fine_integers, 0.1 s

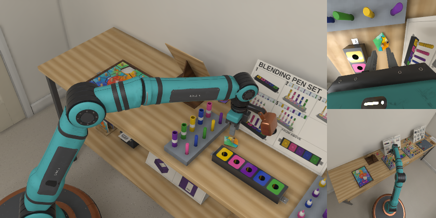R 890 -27 81, -1 0 -100, 77 63 0, 27. Base. Camera 370 -842 1092, 19 69 -69, 96 -27 -1
88992,-2736,8149,-13424,-28310,-14,2679,0,0,0

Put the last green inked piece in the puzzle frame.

89150,-2777,6329,-13624,-28330,-63,2679,-2,-18,-1
